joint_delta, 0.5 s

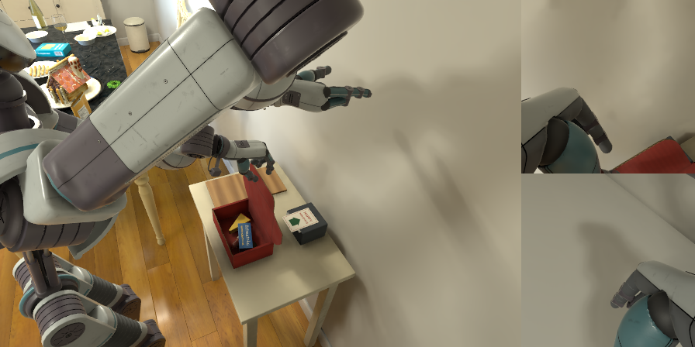R joints -24 147 30 131 -138 105 42, 659 -322 656, 98 -19 -3, -19 -98 0, 79, tips 22 -12 152, 21 119 156, 8 55 93. L joints 50 13 -59 125 0 -92 48, 557 -158 310, 32 -10 -94, -89 31 -33, 14, tips 22 -34 153, 23 -82 155, 8 -55 93. Torso joints 551. Camera 33 -686 1015, 51 52 -69, 73 -68 3

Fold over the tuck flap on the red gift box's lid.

R498500499499499499501475t500521501i500486499m500500500 L481513483488480532513487t500492500i501510500m500500500
